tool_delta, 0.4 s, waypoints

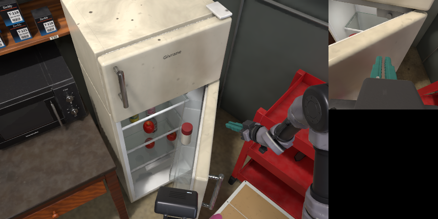R 277 1007 720, -50 56 67, 80 0 60, 5. Camera 1306, 0 78 62, 100 0 0

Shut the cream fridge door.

R439468508527496482502
